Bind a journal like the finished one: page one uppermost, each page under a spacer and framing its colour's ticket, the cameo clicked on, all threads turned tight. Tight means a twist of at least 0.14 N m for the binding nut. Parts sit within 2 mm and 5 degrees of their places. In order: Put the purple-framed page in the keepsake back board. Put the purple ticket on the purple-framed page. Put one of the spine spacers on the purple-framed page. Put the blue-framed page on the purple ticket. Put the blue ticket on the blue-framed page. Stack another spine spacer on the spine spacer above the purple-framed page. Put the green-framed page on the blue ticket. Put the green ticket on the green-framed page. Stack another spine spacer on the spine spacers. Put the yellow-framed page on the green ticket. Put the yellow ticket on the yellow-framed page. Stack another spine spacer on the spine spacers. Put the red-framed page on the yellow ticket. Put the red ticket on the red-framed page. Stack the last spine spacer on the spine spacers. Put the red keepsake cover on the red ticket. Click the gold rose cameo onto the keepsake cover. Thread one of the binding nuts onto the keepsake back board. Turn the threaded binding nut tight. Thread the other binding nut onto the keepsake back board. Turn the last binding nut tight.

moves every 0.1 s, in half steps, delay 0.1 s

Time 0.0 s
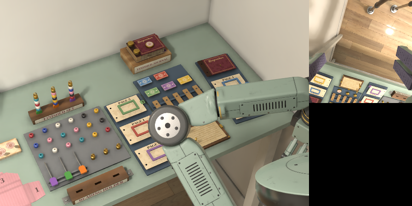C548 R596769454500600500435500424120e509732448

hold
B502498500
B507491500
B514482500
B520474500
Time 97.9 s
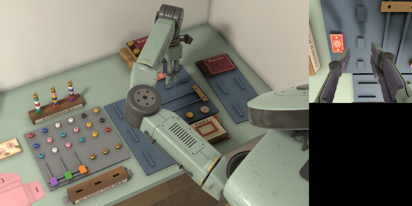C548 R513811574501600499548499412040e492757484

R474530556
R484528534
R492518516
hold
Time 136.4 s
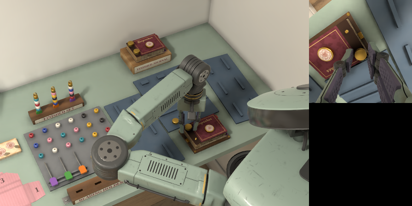C548 R529816518500600500401500485028e472766449

R500500502500386500500
R500498500500388500500
R500500500500384500500
R500500500500386500500
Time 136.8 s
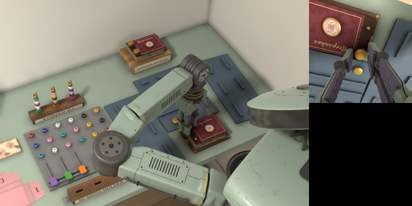C548 R529816519500600500435500424028e473761448

R500500500500386500500
R498500500500388500500
R498500500502386500500
R500498500502386500500
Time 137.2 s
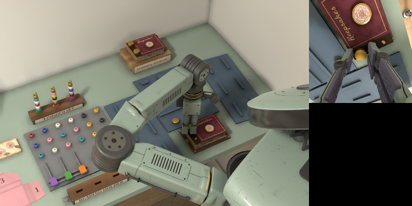C548 R529816519500600500521500402028e474753447

R500500498500388500500
R500500500500384500500
R500500500500384500500e504486498
R500500500500386500500e500502500
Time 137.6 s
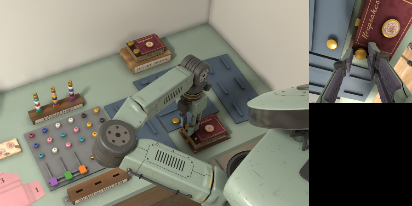C548 R529816518500600500579500439028e476747446

R500500500500388500500
R500500500500388500500e498502498
R500498500500388500500e498504500
R500500500500388500500e500498500
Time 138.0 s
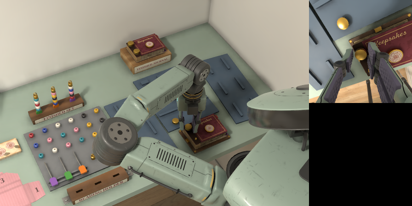C548 R529816518500600500599500516028e476747446

R500500500500386502500e500502502
R502500498500386500500
R500502500500388500500e496512502
R500500500500386500500e498504502
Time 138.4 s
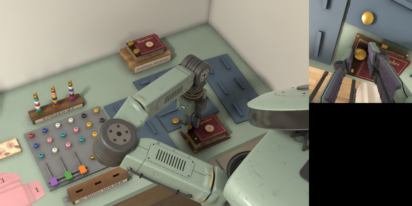C548 R529816518500600500557500582028e476747446

R502500500500386500500
R500500500500390500500
R500500500500408500500e510472496
R500500500500438500486
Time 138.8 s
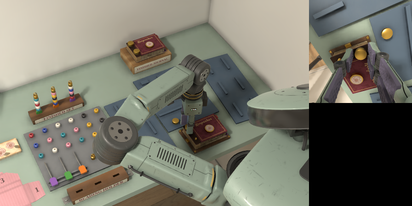C548 R529816518500600500479500598028e477744445

R500500500500486500500
R500500500500534500500
R500500500500576500500
R500500500500602500500
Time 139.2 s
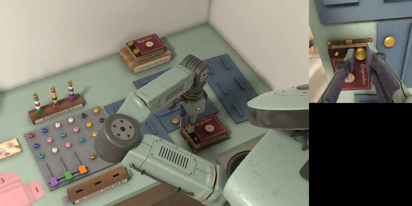C548 R529816518500600500464500593021e477743445

R500500500500612500500e486542504
R500500500500614500500
R500500500500616500500
R500500500500614500500
